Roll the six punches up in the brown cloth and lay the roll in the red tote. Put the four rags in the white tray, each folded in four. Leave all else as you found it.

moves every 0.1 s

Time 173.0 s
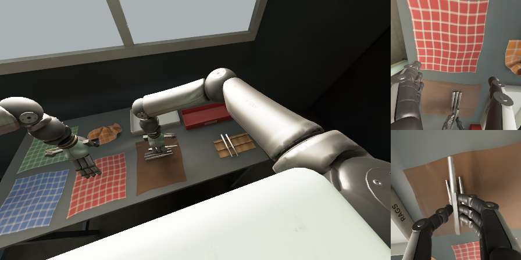C554 R454656337499600504514504401008t500486645i523512646m500513646r477513646e520555331 L387635311500600500471500596126t500576645i523426647m500426647r477426647e363530250 E482554

R477521497501491500500
R486514498501494501500
R494506499
R499501499t500513495i500489495m500492497r500493498
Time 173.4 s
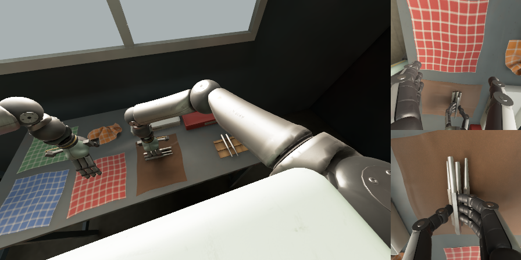C554 R444664336499600505525505403008t500486645i523512646m500513646r477513646e511559326 L387635311500600500471500596126t500576645i523426647m500426647r477426647e364530250 E482554

hold
hold
hold
hold
hold
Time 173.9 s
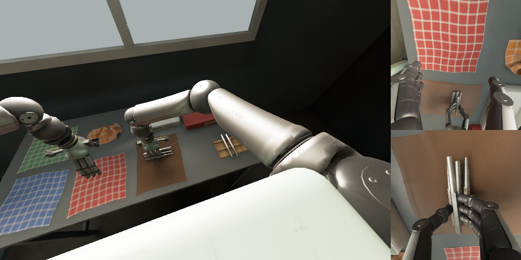C554 R444665336499600505525506403008t500486645i523512646m500513646r477513647e511559326 L387635311500600500471500596126t500576645i523426647m500426647r477426647e364530250 E482554

R503499499
hold
hold
R502498499
hold
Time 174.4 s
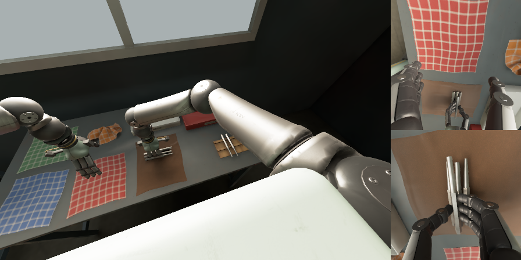C554 R445665336499600505525506403008t500486645i523512646m500513646r477513647e512559326 L387635311500600500471500596126t500576645i523426647m500426647r477426647e364530250 E482554

hold
R501500499
R501502500
R501503500
R501502500
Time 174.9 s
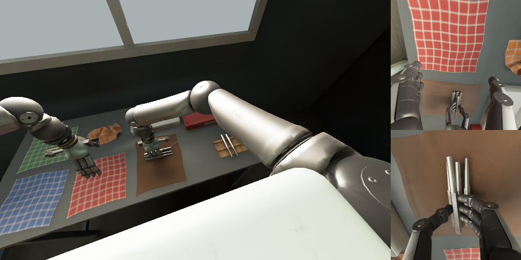C554 R445666336499600505525506403008t500486645i523512646m500513646r477513647e511560326 L387635311500600500471500596126t500576645i523426647m500426647r477426647e364530250 E482554

R502502499
R502503499
R502503499
R501502499
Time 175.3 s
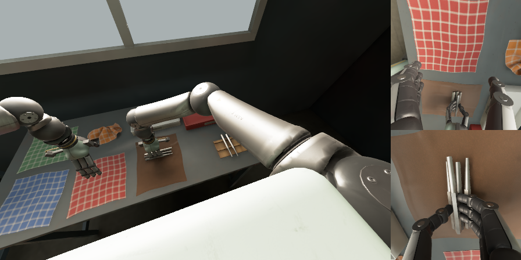C554 R445667337499600505525506403008t500486645i523512646m500513646r477513647e511561325 L387635311500600500471500596126t500576645i523426647m500426647r477426647e363530250 E482554

R501502499
R501498499
hold
hold
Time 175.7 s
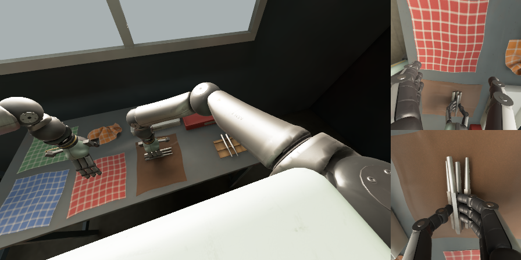C554 R445667337499600505525506403008t500486645i523511646m500512646r477513647e511561325 L387635312500600500471500596126t500576645i523426647m500426647r477426647e363530250 E482554

R502499499
hold
hold
R501499499t500507497i500494497m500496498r500496498
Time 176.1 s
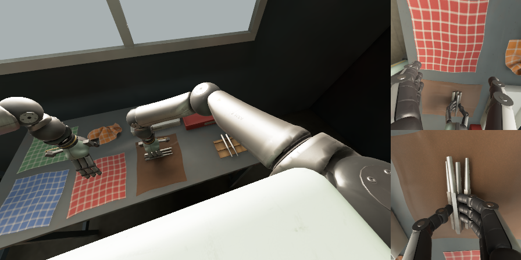C554 R445667337499600505525506403008t500486645i523512646m500512646r477513647e511561325 L387635311500600500471500596126t500576645i523426647m500426647r477426647e363530250 E482554

Rt500501500i500499500m500499500r500499500
Rt500499500i500501500m500501500r500501500
hold
Rt500499500i500501500m500501500r500501500
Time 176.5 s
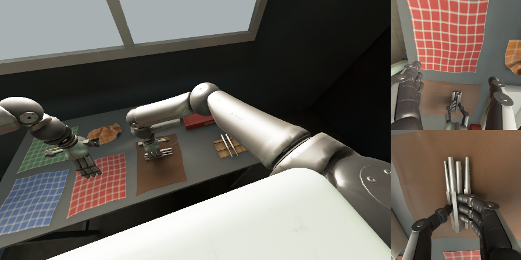C554 R445667336499600505525506403011t500484645i523513646m500513646r477514647e511561325 L387635311500600500471500596126t500576645i523426647m500426647r477426647e364530250 E482554

Ri500501500m500502500r500502500
Rt500497500i500503500m500503500r500504500
Rr500503500
hold
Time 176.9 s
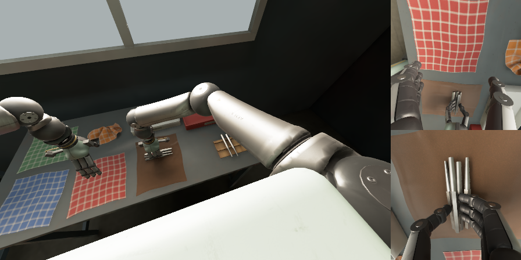C554 R445667336499600505525506403016t500482645i523515646m500516646r477517647e511561325 L387635311500600500471500596126t500576645i523426647m500426647r477426647e363530250 E482554

Ri500502500m500501500
Rm500501500
R501498499
hold
Ri500501500
R502498499
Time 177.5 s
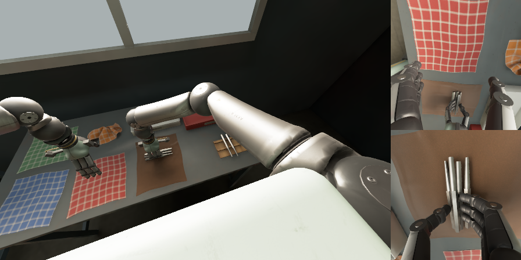C554 R444667336499600505525506403018t500481645i523517646m500517646r477517647e511561325 L387635311500600500471500596126t500576645i523426647m500426647r477426647e363530250 E482554

hold
hold
hold
R501490500
R502481500
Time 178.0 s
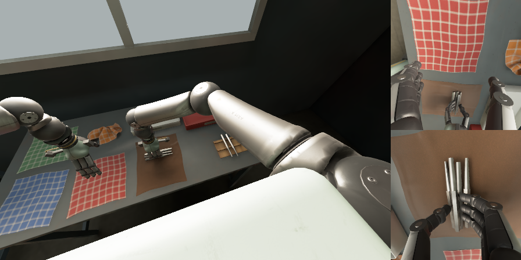C554 R445665336499600505525506403018t500481645i523517646m500517646r477517647e511560326 L387635311500600500471500596126t500576645i523426647m500426647r477426647e364530250 E482554

R505476500499501500500
R510476500499503500500
R524484503499508501500
R536491505498512502500
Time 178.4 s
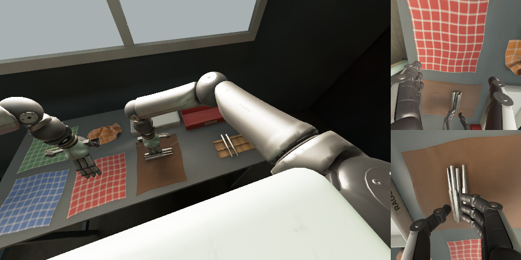C554 R449657337498600505520505402018t500481645i523517646m500517646r477517647e518555330 L387635312500600500471500596126t500576645i523426647m500426647r477426647e364530250 E482554

R544496506497515501500
R545497506497516501500
R545497506497516502500
R545496506497516502500
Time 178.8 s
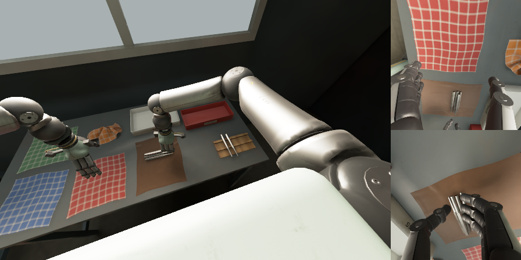C554 R468655340496600501496501400018t500481645i523517646m500517646r477517647e538556337 L387635311500600500471500596126t500576645i523426647m500426647r477426647e363530249 E482554

R545497506496517502500e547500507
R544497506496517502500e547499504
R544497506497516502500e546500501
R545497506497516501500e546501498
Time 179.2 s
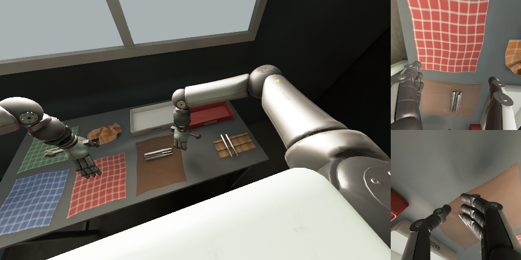C554 R486654342493600498472496404018t500481645i523517646m500517646r477517647e560556339 L387635311500600500471500596126t500576645i523426647m500426647r477426647e363530249 E482554

R544497506497516501500e544499496
R543497505497516502500
R544497506497517502500
R544496506497517502500
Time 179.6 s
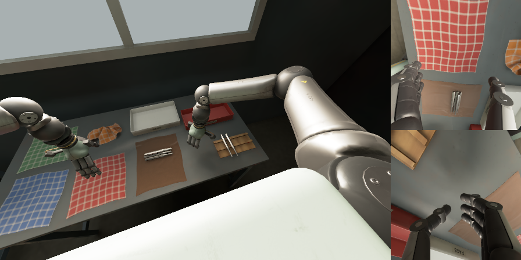C554 R505653345490599496450491414018t500481645i523517646m500517646r477517647e580555335 L386635311500600500471500596126t500576645i523426647m500426647r477426647e363530249 E482554

R544497506497517501500
R543497505497516501500
R545497506497516502500
R544497506497516502500
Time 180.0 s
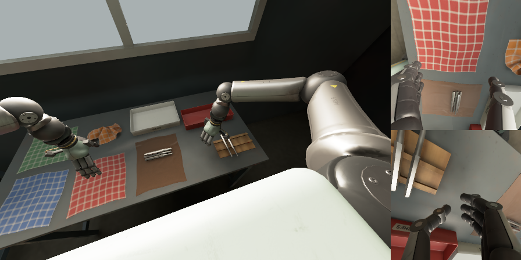C554 R523652347486599494430486430018t500481645i523517646m500517646r477518647e598555327 L386635311500600500471500596126t500576645i523426647m500426647r477426647e363530249 E482554

R546497506497517501500
R546497506497517502500e532495478
R545500505497516502500e529494478
R544504505497516501500
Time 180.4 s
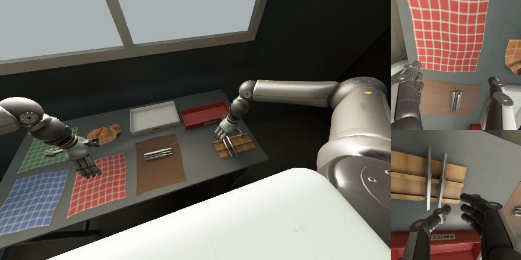C554 R543651350482598494416481450018t500481645i523517646m500517646r477518647e613553317 L386635311500600500471500596126t500576645i523426647m500426647r477426647e363530250 E482554

R537514502497515500500
R528523500498513500500
R518523498499509499500
R511516498499506499500
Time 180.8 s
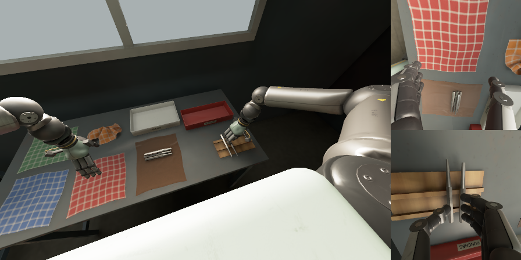C554 R555659350481598494408480467018t500481645i523517646m500517646r477518647e619555311 L386635312500600500471500596126t500576645i523426647m500426647r477426647e362530250 E482554

R505508499
R502502499500501500500
hold
hold
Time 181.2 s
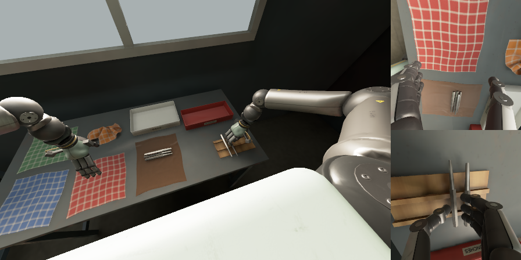C554 R557662350481598494407480470018t500481645i523517646m500517646r477518647e619556311 L386635312500600500471500596126t500576645i523426647m500426647r477426647e363530250 E482554

hold
hold
R498499499
hold
hold
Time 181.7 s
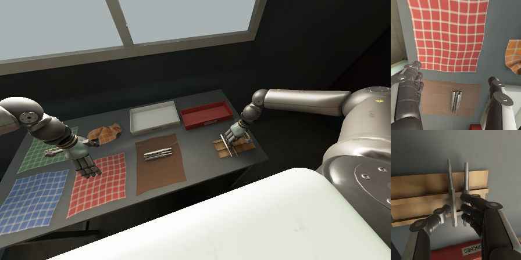C554 R556662350481598494407480470018t500481645i523517646m500517646r477518647e619556311 L386635312500600500471500596126t500576645i523426647m500426647r477426647e363530250 E482554

hold
R500500499
R500502499
R500505499
R500505500
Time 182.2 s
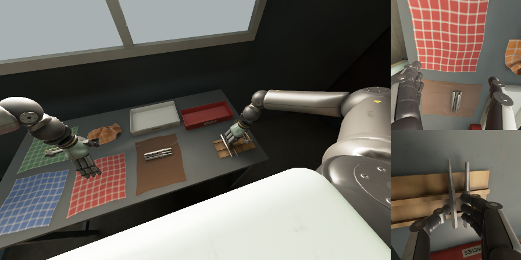C554 R556663351481598494407480470018t500481645i523517646m500517646r477518647e618556311 L386635312500600500471500596126t500576645i523426647m500426647r477426647e363530250 E482554

R501505500500501500500
R501505499
R500505499
R500504499
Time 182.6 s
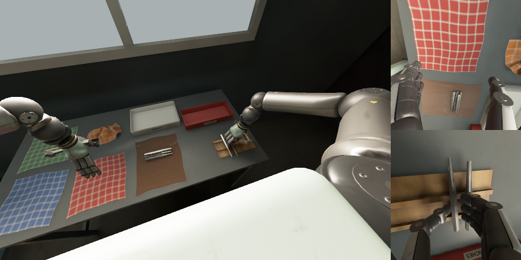C554 R556666351481598494406480471018t500481645i523517646m500517646r477518647e618557312 L386635312500600500471500596126t500576645i523426647m500426647r477426647e363530250 E482554

R500503499
R500503499
R500503499
R500502499
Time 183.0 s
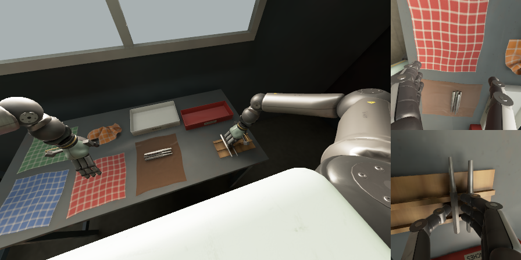C554 R556667351480598494406480471018t500481645i523517646m500517646r477517647e617558312 L386635312500600500471500596126t500576645i523426647m500426647r477426647e363530250 E482554

R500502499
R499503499r500501499
hold
Ri500500501
R500499499
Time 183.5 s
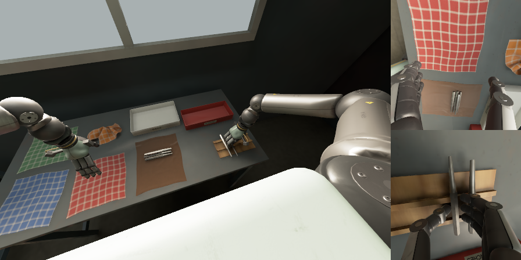C554 R556668351480598494406479471018t500481645i523517646m500517646r477517646e617558312 L386635312500600500471500596126t500576645i523426647m500426647r477426647e363530250 E482554

Ri500501501r500501501
hold
Rr500500501
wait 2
Rt500504500i500498501m500498501r500497500
Rt500506500i500495500m500496500r500495500
Rt500501500m500495500r500495500
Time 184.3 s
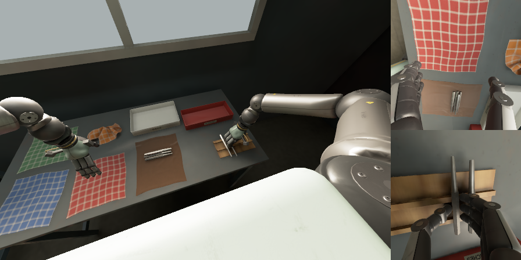C554 R556668351480598494407479471015t500483645i523516647m500516647r477515647e617558312 L386635312500600500471500596126t500576645i523426647m500426647r477426647e363530250 E482554

Ri500494500m500494500r500494500
Ri500494500m500499500r500494500
Ri500494499r500500499
Ri500493499
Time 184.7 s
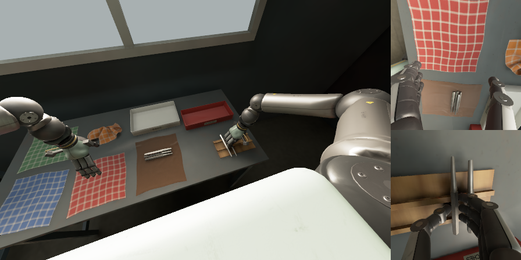C554 R556668351480598494407479471014t500481646i523514648m500513647r477511647e617558312 L386635312500600500471500596126t500576645i523426647m500426647r477426647e363530250 E482554

Ri500492499m500501500
Rt500506498i500495498m500497499r500496499
Rt500512495i500493497m500494498r500493498
Rt500517492i500490495m500491496r500490497
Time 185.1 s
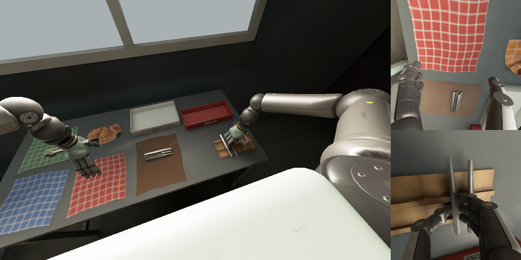C554 R556668351480598494407479471011t500483645i523512647m500512646r477512646e617558312 L386635312500600500471500596126t500576645i523426647m500426647r477426647e363530250 E482554

Rt500516493m500492497r500490497
Ri500490496
Rm500492497r500490496
Rt500513495
Rr500489496
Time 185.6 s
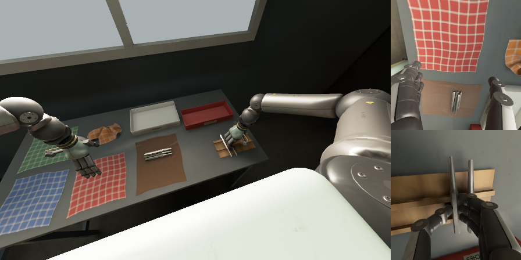C554 R556668351480598494407479471008t500485644i523512647m500512646r477511647e617558312 L386635312500600500471500596126t500576645i523426647m500426647r477426647e363530250 E482554

R502501499500500500500
hold
hold
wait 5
R501496499
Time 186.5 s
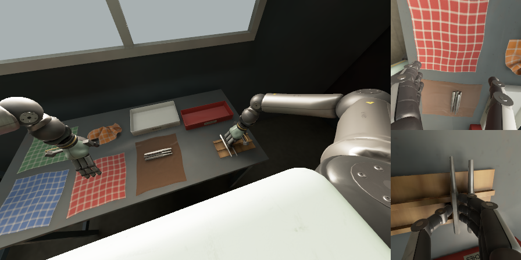C554 R556668351480598494407479471008t500485644i523512647m500512646r477511647e617558312 L386635312500600500471500596126t500576645i523426647m500426647r477426647e363530250 E482554

R501491499
R500488499
R499486499
R495481499
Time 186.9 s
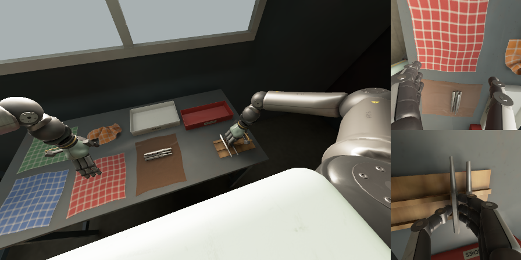C554 R556664351480598494407479471008t500485644i523512647m500511646r477511647e618557311 L386635311500600500471500596126t500576645i523426647m500426647r477426647e363530250 E482554

R490478499
R482478498502497500500t500513495r500489495
R474481496503493499500
R467488492504489498500
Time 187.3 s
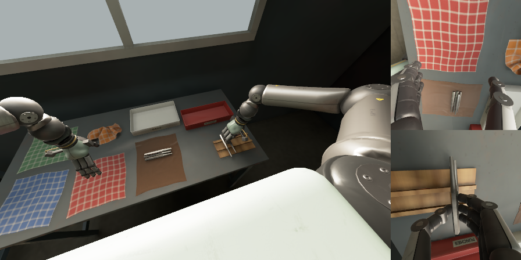C554 R548655350481598495408481466008t500485644i523511647m500511646r477510647e617555313 L386635312499600500471500596126t500576645i523426647m500426647r477426647e362530250 E482554

R461494491505486497500
R458497491506484497500e471502524
R459498491507484497500e468501524
R460498490507484497500
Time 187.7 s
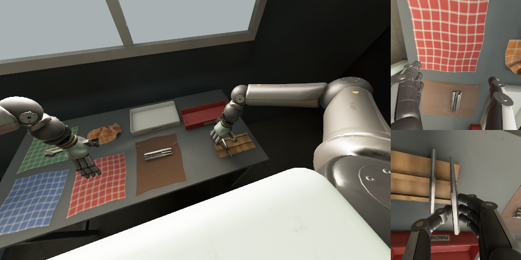C554 R531654347486599500417489445008t500485644i523511647m500511646r477510647e606555322 L386635311500600500471500596126t500576645i523426647m500426647r477426647e363530249 E482554

R462498490506484497500
R462497490506484497500
R463498491507485497500
R462498491507484497500
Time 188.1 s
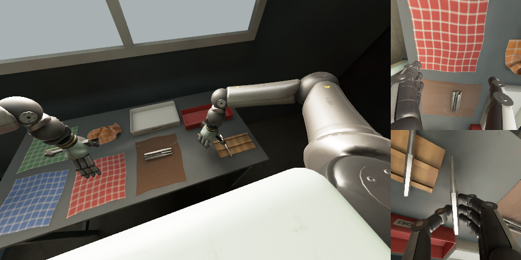C554 R515653344490599507432498426008t500485644i523511647m500511646r477510647e591557331 L386635311500600500471500596126t500576645i523426647m500426647r477426647e363530249 E482554

R463498490506484497500i500491497r500488494
R464498491506485497500e458498513
R463498491507484497500
R463498491507484497500
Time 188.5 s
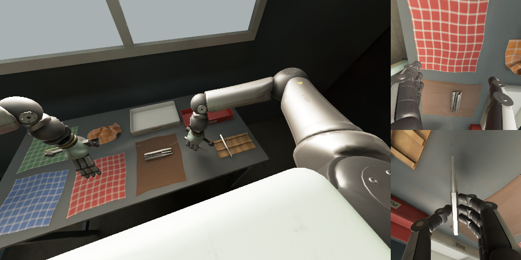C554 R499653340493599514452509413008t500485644i523512647m500511646r477510646e573557337 L386635311500600500471500596126t500576645i523426647m500426647r477426647e363530249 E482554

R464498490506485497500
R462498490506484498500e452489504
R463498491507484498500e452484502
R463497491507484497500
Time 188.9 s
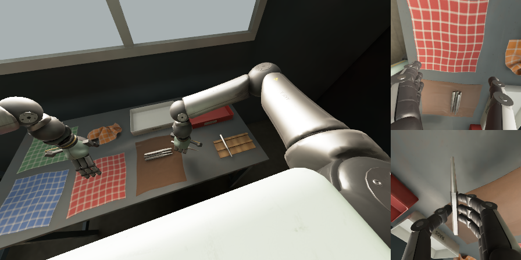C554 R485653338493598521471518406008t500485644i523512647m500511646r477510646e553553339 L387635311500600500471500596126t500576645i523426647m500426647r477426647e363530249 E482554

R462497490506484497500
R461497490506484497500
R462499491507485497500
R462503491507485498500
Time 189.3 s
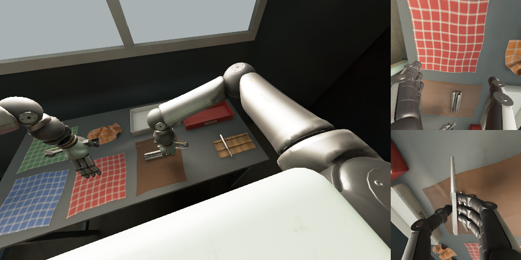C554 R468652334492596528496528404008t500485644i523512647m500511646r477510646e534553336 L387635311500600500471500596126t500576645i523426647m500426647r477426647e363530249 E482554

R461509491506485498500
R464517493505486497500
R469521495505489497500
R479519497504493499500
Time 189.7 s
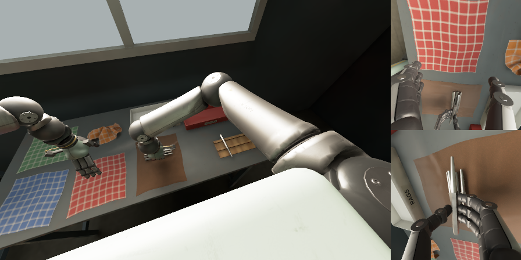C554 R450659332490593534519536409008t500485644i523512647m500511646r477510646e518557330 L387635311500600500471500596126t500576645i523426647m500426647r477426647e364530250 E482554

R486514497502495500500t500512496
R495506498501497500500
hold
hold
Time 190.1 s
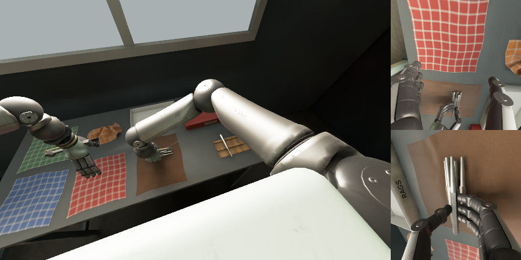C554 R446663331489593536524537410009t500484645i523511647m500511646r477509646e514560327 L387635312500600500471500596126t500576645i523426647m500426647r477426647e364530250 E482554

hold
hold
hold
hold
R503499500
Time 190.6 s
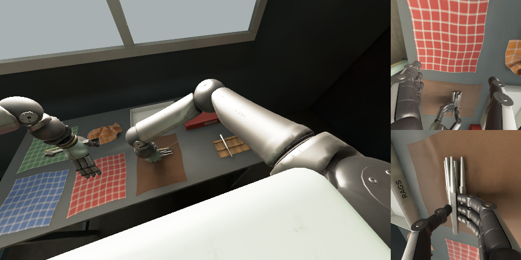C554 R446663331489593536524538410009t500484645i523511647m500510646r477509646e514560327 L387635312500600500471500596126t500576645i523426647m500426647r477426647e364530250 E482554

hold
hold
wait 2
R502501499
R502502498
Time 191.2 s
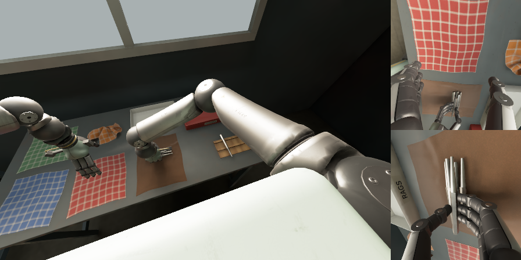C554 R446663331489593536524538410009t500484645i523511647m500510646r477509646e515560328 L387635311500600500471500596126t500576645i523426647m500426647r477426647e364530250 E482554

R502503499
R501503499
R501503499
R501502499
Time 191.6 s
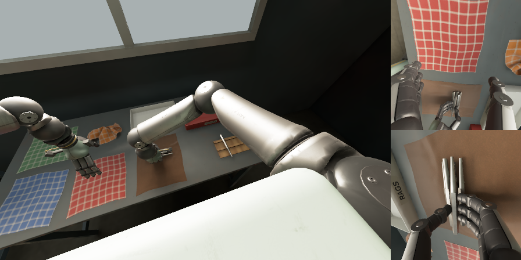C554 R446665331489593536524538410009t500484645i523511647m500510646r477509646e514561327 L387635311500600500471500596126t500576645i523426647m500426647r477426647e363530250 E482554

R501503499
R501503499
R501503499
R501502499
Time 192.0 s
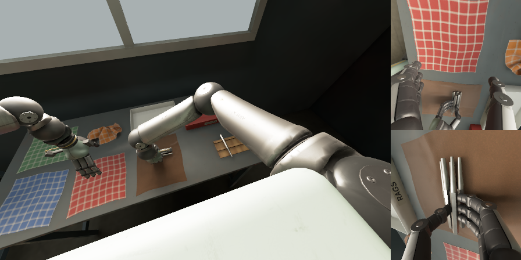C554 R446667331489593536524538410009t500484645i523511647m500510646r477509646e514562327 L387635312500600500471500596126t500576645i523426647m500426647r477426647e363530250 E482554

R501499499
Rt500514495i500494498
hold
hold
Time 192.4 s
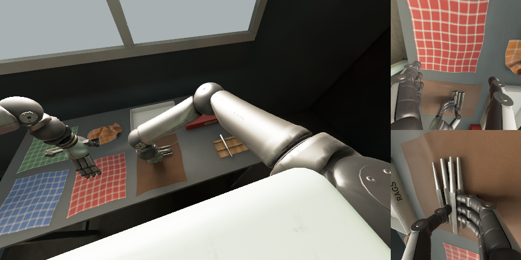C554 R446667331489593536524538410009t500484645i523511647m500510646r477509646e514562327 L387635312500600500471500596126t500576645i523426647m500426647r477426647e363530250 E482554

hold
hold
Rt500513495i500493497
R502499500t500506498i500497499m500497499r500495498
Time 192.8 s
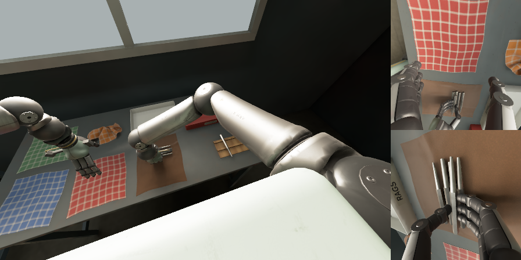C554 R446667331489593536524538410009t500484645i523511647m500510646r477509646e514562327 L387635312500600500471500596126t500576645i523426647m500426647r477426647e363530250 E482554

Rt500499500i500500501m500501500r500501500
Ri500501500
R501499499m500501500r500501500
Rt500499500i500502500m500501500
